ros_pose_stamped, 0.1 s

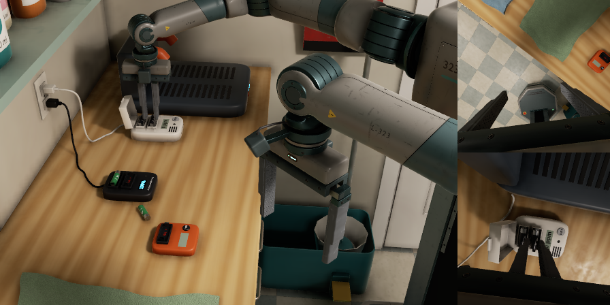R 374 -803 67, 0 0 -100, -74 67 0, 22. L 576 -26 279, 0 0 -100, 0 -100 0, 128. Camera 1067 396 867, -52 -64 -57, -77 64 0
right_pose: {position: {x: 0.3739, y: -0.8033, z: 0.0671}, orientation: {x: -0.405, y: 0.914, z: 0.000, w: 0.003}}
right_gripper: {position: 0.0218}
left_pose: {position: {x: 0.5764, y: -0.0264, z: 0.2794}, orientation: {x: -1.000, y: -0.001, z: 0.001, w: 0.001}}
left_gripper: {position: 0.1280}

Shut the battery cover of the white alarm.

right_pose: {position: {x: 0.3862, y: -0.8202, z: 0.1115}, orientation: {x: -0.401, y: 0.916, z: -0.013, w: 0.004}}
left_pose: {position: {x: 0.5761, y: -0.0261, z: 0.2794}, orientation: {x: -1.000, y: -0.001, z: 0.001, w: 0.000}}
